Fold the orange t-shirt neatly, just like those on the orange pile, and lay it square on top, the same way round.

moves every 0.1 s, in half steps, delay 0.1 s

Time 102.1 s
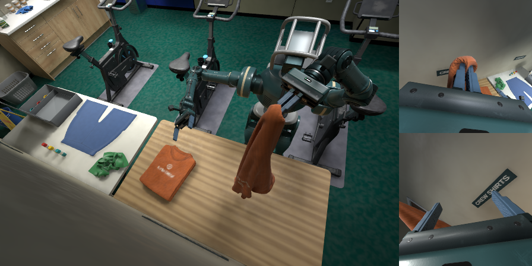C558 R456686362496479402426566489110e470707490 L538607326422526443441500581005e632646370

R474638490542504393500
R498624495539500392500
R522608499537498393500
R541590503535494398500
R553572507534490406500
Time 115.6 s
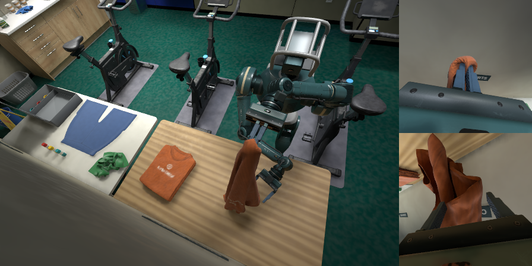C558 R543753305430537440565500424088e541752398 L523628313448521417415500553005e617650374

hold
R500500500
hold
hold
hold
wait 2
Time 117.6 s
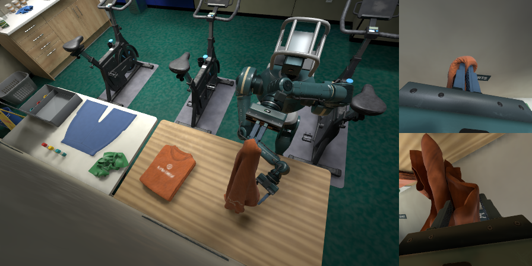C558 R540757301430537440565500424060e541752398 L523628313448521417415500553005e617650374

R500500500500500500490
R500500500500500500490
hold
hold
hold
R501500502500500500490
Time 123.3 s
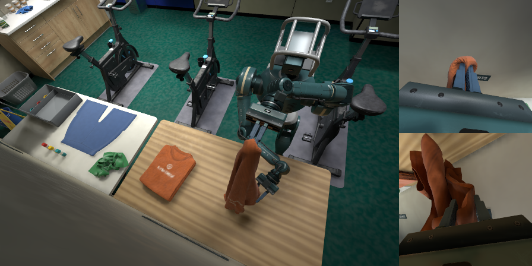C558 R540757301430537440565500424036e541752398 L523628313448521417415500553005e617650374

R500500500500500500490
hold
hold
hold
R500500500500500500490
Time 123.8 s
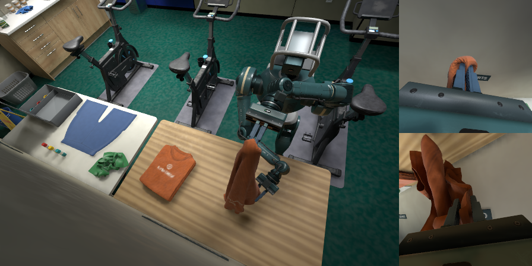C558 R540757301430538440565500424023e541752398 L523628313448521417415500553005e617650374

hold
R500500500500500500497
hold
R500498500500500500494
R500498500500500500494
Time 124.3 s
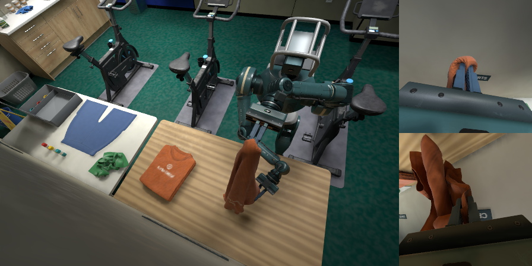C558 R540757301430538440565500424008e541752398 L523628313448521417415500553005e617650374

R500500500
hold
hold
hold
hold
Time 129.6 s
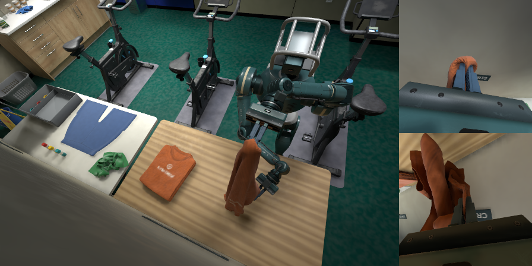C558 R540757301430538440565500424004e541752398 L523628313448521417415500553005e617650374

R505482526500492500500e474516514 L512496492500500500500
R508474542500488500500 L520494486502502499500
R511466552500484500500 L526494484504502498500
R511456563500480500500 L534494478505502498500
R509448568500476500500 L539494476505504496500
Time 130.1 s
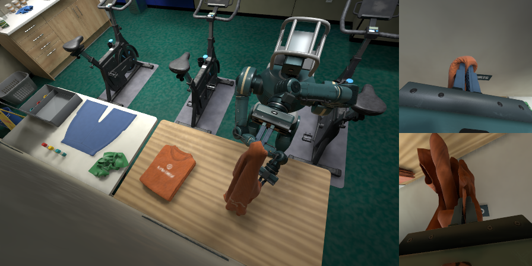C558 R542750311437538432573500432004e534757403 L528627310447523418416500554005e621650372

R502446567500476500500 L543496474505504496500
R496444559500476500500e453506521 L544498476505502498500
R489442544500478500500e453496513 L544500476505502498500
R480440533500478500500 L545502478505504498500
R472438526500480500500 L549506478505504496500
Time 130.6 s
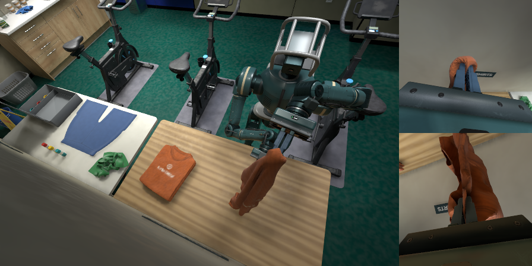C558 R541736326453538420586500450004e522761410 L539626303445529421418500557005e629650367

R465436525500484500500 L552506479505504496500
R461436524502486499500 L554510478506504495500
R457436526502486499500 L555512475506502495500
R452434526502484499500 L555516475505502496500
R451432527500484500500 L555518477505504498500
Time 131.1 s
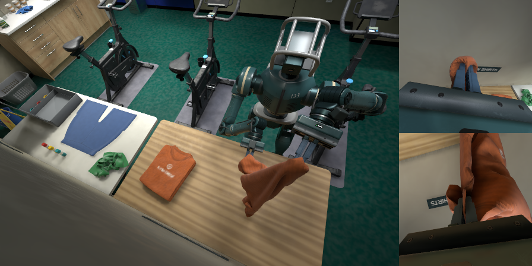C558 R531719333467539414593500464004e512757410 L553629297444535425420500560005e641652362

R449432528500484500500 L555520477505504498500
R451432527502486499500e459462497 L555522477505504496500
R452432526502486499500 L553522476505504496500
R453432523502486499500 L551522477506504495500
R455432522502486499500 L550522480506504495500
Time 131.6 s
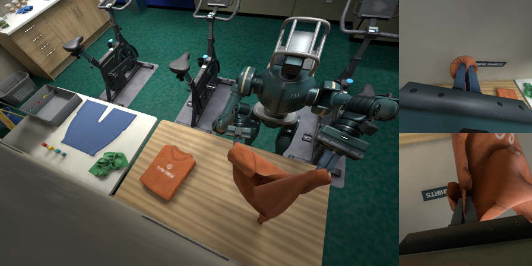C558 R519703340478540411597500476004e502747409 L567634291443539428422500562005e653656358

R458432519503486501500e462444498 L548522480505502496500
R460432514504488500500e448430506 L545522484505502496500
R459432507504490500500e441420516 L544524485505504496500
R456432500506492499500e446418520 L543524487505504496500
R455434494506492499500e451416527 L543524489505504496500
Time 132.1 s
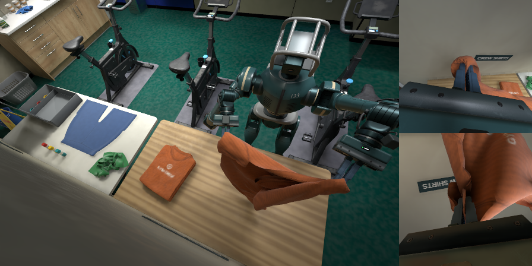C558 R506683344490544411599501489004e490731410 L580641286442546433424500565005e662661356

R455432488505492498500e465422520 L542526492505504496500
R452432482505490498500e485428505 L541528494505504496500
R453432478506490499500 L541528494505504496500
R453434473506492499500 L540528495505504496500
R457438473504492500500 L536526497505502498500
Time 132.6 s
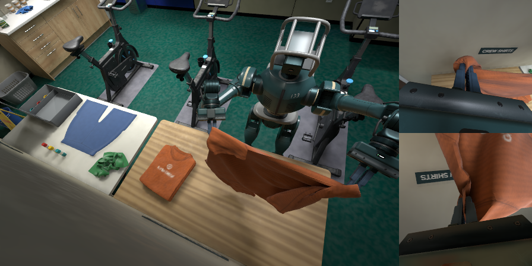C558 R494665339497550414600500497004e483709413 L592648284441551437427500568005e671666355

R463446477503494501500 L530524498505502498500
R472460482502496499500 L522518499503502497500
R481474487502498499500 L515514500
R490486492 L508508499502500499500
hold
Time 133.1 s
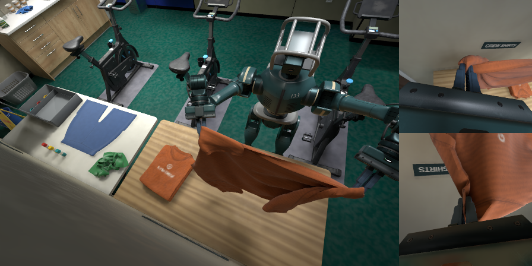C558 R486654334501553415600500501004e486694411 L598653284442554439428500569005e676669355

hold
hold
hold
hold
hold
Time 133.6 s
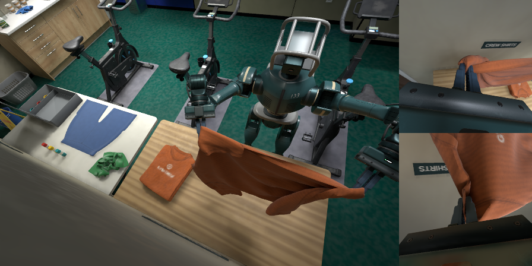C558 R486653334501553415600500501005e486693411 L598654284442554440428499569005e676669355

hold
hold
hold
hold
hold
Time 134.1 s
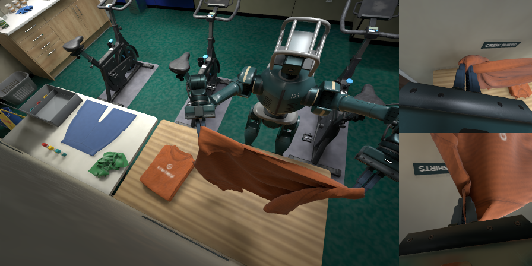C558 R486653334501553415600500501005e486694411 L598654284442554440428499569005e676669355

hold
hold
hold
hold
hold
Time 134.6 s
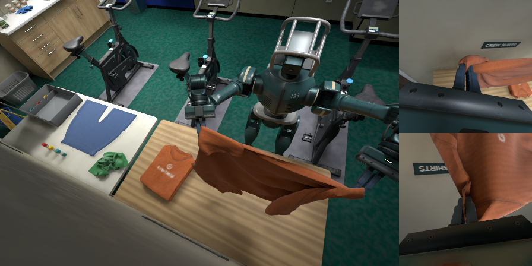C558 R486653334501553415600500501005e486694411 L598654284442554440428499569005e676669355

hold
hold
hold
hold
hold
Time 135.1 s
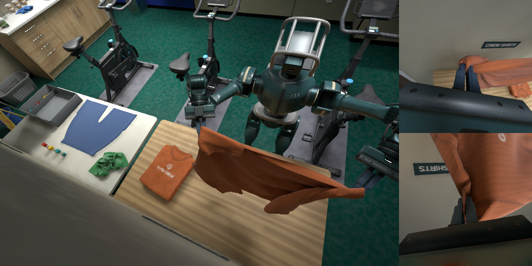C558 R486653334501553415600500501005e486694411 L598654284442554440428499569005e676669355

hold
hold
hold
hold
hold
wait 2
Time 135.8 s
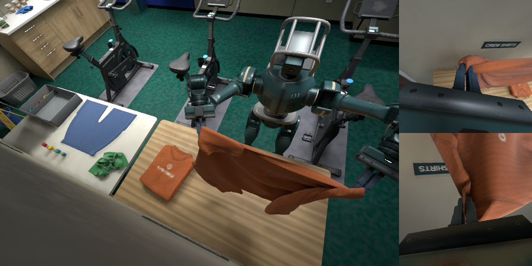C558 R486653334501553415600500501005e486694411 L598654284442554440428499569005e676669355

hold
hold
hold
hold
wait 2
R493502484498500501500 L494502483498498501500
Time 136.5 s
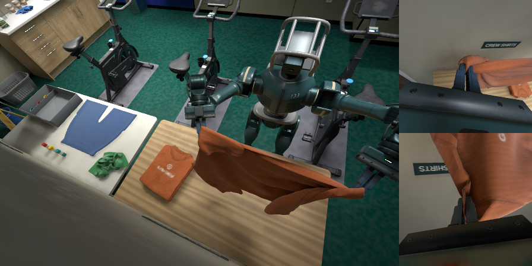C558 R486653334501553415600500501005e486694411 L598654284442554440428499569005e676669355

R485504463496502500500 L485504463500494504500
R476510438493504499500 L473508440499490507500
R471514421491506500500 L465512423498486510500e446496483
R465518413489508500500 L463518414499484512500
R465520408486510502500 L461520410499482513500
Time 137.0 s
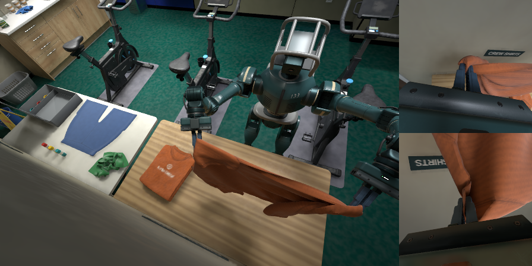C558 R481656319498549413600500498004e489693408 L591656270443551435423495564005e667669351

R467524412486510502500 L463524414498480514500
R468530420486510502500 L466526421498480514500
R473530431486512502500 L471530432498480516500
R476532438486512502500 L475532441498480516500
R481534447486510502500 L481534447498480514500
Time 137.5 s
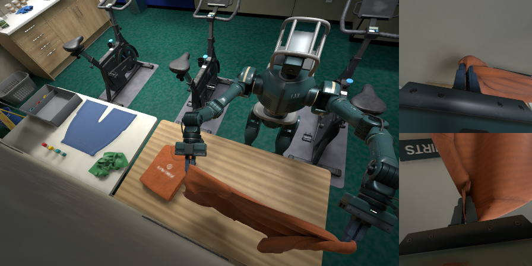C558 R472663298489538408599501488004e496693402 L582663249449544426415485550005e647673346

R482538455486510502500 L484534455498480514500
R484540465486510502500 L486536465498480514500
R488540473486510502500 L490538474498480516500
R492540482487510501500 L495540480498480516500
R494540492489510500500 L501542487499482513500
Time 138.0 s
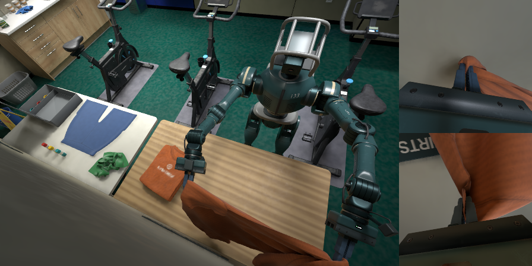C558 R469673288480526405598501480004e498701399 L578673238457536417410473534005e639678344

R499548503496506500500 L503548501502490505500
R504556514505500498500 L508554512505496498500
R512562526512498497500 L513560523507500492500
R516564535514496496500 L515566533508502490500
R516568541515496495500e475552531 L518570540510502489500e555496506
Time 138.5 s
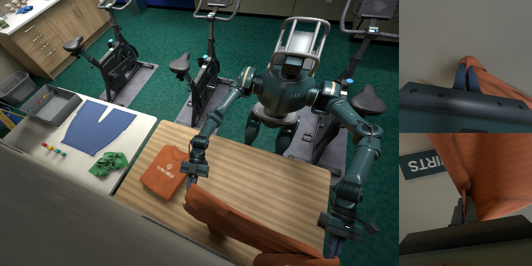C558 R470688290478528407597500477004e495715402 L580688241463539416408472528005e647680343

R519568542516496497500e474548536 L520568544511504491500
R520564544514496498500 L520562544511506491500
R520560544514494498500 L521560541510508489500
R520556544514492498500 L519556542508510490500
R520554544513492499500 L520554544508510490500
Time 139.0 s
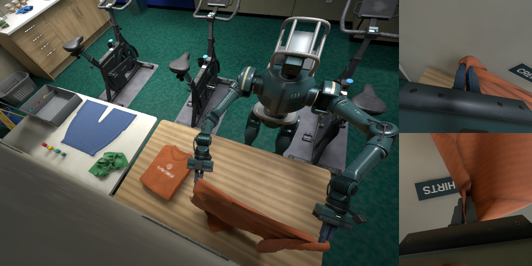C558 R475705302483541410598501481004e489728410 L585705252462550422407478531005e661681344

R521552547513492499500 L523552547510510489500
R522552549514492498500 L524552548510512489500
R523550551514494498500 L525550550510512489500
R524550553512494497500 L525550550510512489500
R524550553513492499500 L525548550510512489500
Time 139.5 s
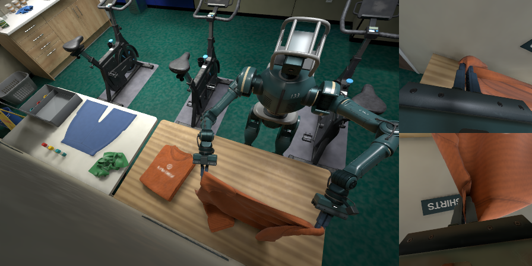C558 R481720315488551415599502488004e485738420 L591720265460560431409484539005e673684346

R523550555514492498500 L526550552510512489500e537508514
R525548555514492498500 L527548554508512490500e536504517
R525548555513492499500 L527548554508512490500
R523546555513492499500 L527548554509510487500
R526548556514492498500 L527550554509510487500
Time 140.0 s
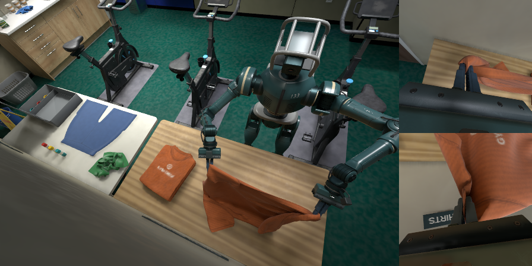C558 R487733329495561421600502495004e482745431 L598733280459569441413489548005e683686350

R525548555514492498500 L527548554510512489500
R525548555513492499500 L527550554510512489500
R524548553513492499500 L524550553510512489500
R522550554513492499500 L523550551510510489500
R522550554513492501500 L523550551510510489500
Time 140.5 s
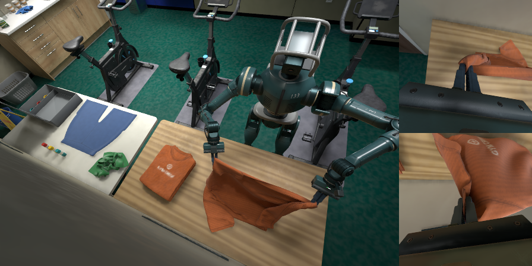C558 R494746344501570428600501502004e480750444 L605746294461578452417494556005e691691354

R524550553513492501500 L524550553509510487500
R524548553513490501500 L524550553509510487500
R523548551513490501500 L523550551510510489500
R523550551512490501500 L523550551512510488500
R524550553512492501500 L525550550511508486500
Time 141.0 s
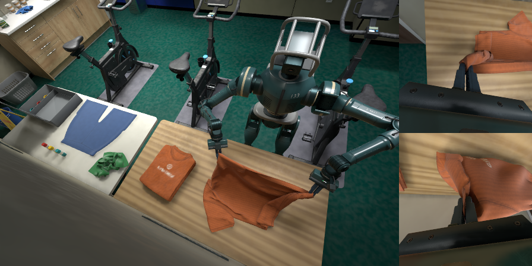C558 R500760358506578437600501510004e479752456 L611760308466586462422497563005e697695357

R522548554512492503500 L526550552509508487500
R522548554514490502500 L524550553510510489500e515526509
R522548554513490501500 L524550553510510489500e515532509
R524548553512490501500 L525550550511510486500e509522505
R524550553512490501500 L523548551511510486500e505510502
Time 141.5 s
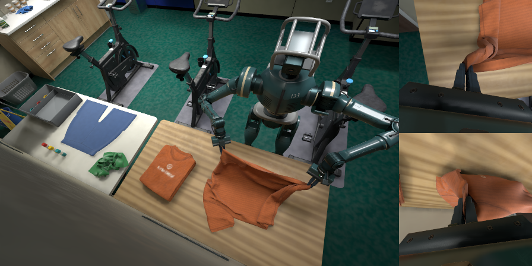C558 R506773373509584447598501518004e479752469 L618773322474593474428499569005e700701359

R521550552513490501500 L523550551509508487500e503512501
R520550550514492502500 L524550553510508489500e506518504
R522550549512492503500 L526550552510510489500e507524506
R522548549512488501500 L525550550510508489500
R520550550512486501500 L525552550509504487500
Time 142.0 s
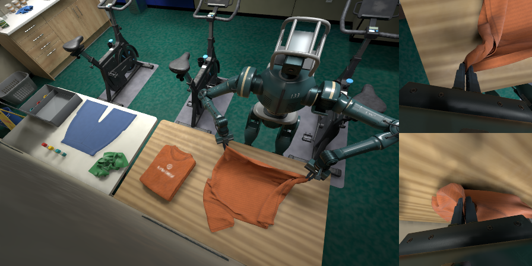C558 R512786387511590457596501527004e479750479 L624786336483597484434500575005e702705360

R520550548512484503500e503492516 L523550551511502486500e496520495
R520550548512484503500e503494521 L522550549510502489500e497524497
R517546543511484504500e504494518 L521546546508500490500
R515538537509486505500 L518538540509500491500
R512530527508490503500 L514530531507500492500
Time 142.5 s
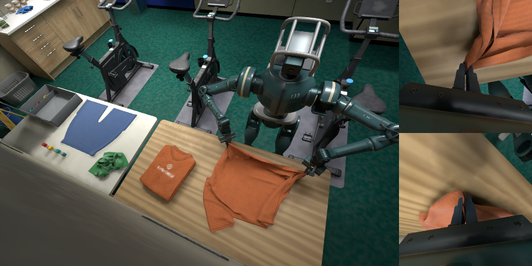C558 R517799399513594469592501540004e480748486 L630799349493600493435501576005e701710359

R508520518504494500500 L511522519
R504510509502496499500 L504510509501500497500
R502504504
R500500500 L500500500
hold
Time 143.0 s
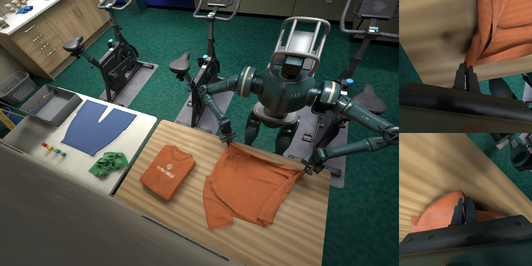C558 R518803402514595472590500544004e480747487 L632803352496600496434501576005e699712358

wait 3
E500504
E500524
E500553
E500579
E500587
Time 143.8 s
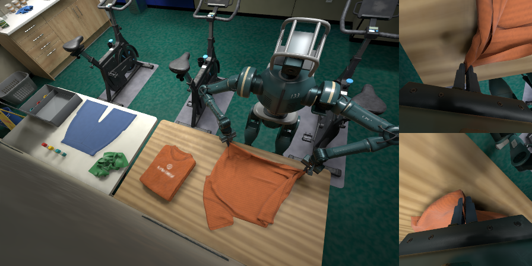C558 R518803402514595472590500544004e480747487 L632803352496600496434501575005e699712358

E500573
hold
hold
hold
hold
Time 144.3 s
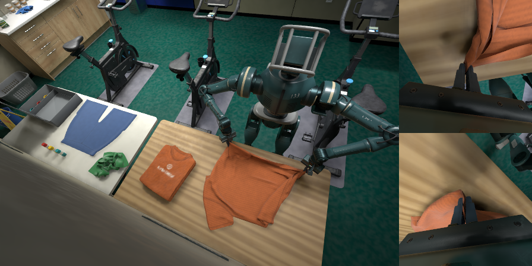C558 R518803402514595472590500544004e480747487 L632803352496600496434501575005e699712358

hold
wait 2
R506500499 L504500500
R513500499503500501500 L513500499
R522500495 L521500497e518508520
R528502494503498501500 L525502497502502499500e524508524
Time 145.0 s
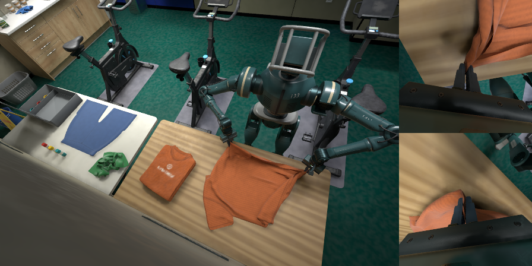C558 R520803402513595473590500544004e481749486 L634803352496600496434501576005e701712359

R532502494503498501500 L531502497
R535504495503498501500 L536502497
R538504496503498501500 L538504496
R538504496503498501500 L536504497502500499500
R537506494503498503500 L536506497
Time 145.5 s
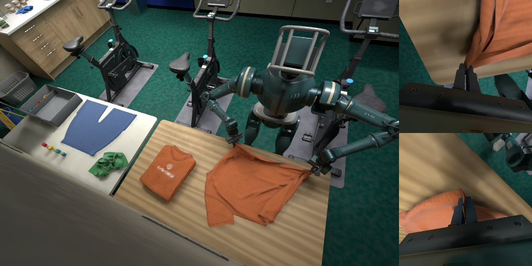C558 R529804401513596475589500546004e485757481 L642804351497600497435500576005e707712367

R536508497503496503500 L536506497501500497500
R536510497505496502500 L537510499
R534514498504496500500 L535516500501500497500
R534518498505496502500 L535522500503500497500
R532522499 L534522498
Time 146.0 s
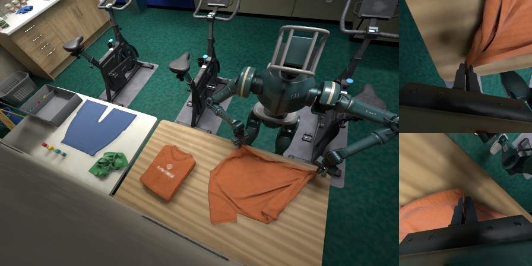C558 R539807400512597479587500549004e491765474 L652807351498600499435500576005e712712373

R530520499503498503500 L530522499501500497500
R525518502503496501500 L527522501
R518514501503498501500 L520518500
R513512501503498501500 L514510498
L508504499
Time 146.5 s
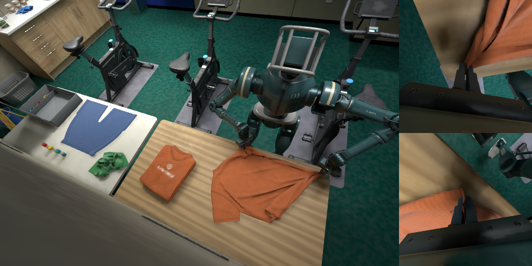C558 R545811400511598482586500551004e496770471 L658812350500600500435500576005e713713375

L503502501
R500500500
hold
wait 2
R500500500500500500531 L500500500502500499530
hold
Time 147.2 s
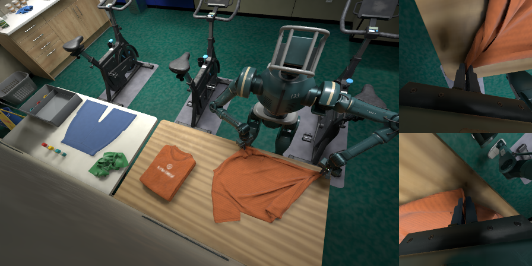C558 R546812400510598483586500551004e497771470 L659813350500600500435500576006e714713376

hold
hold
hold
hold
R500500500500500500505 L500500500500500500505
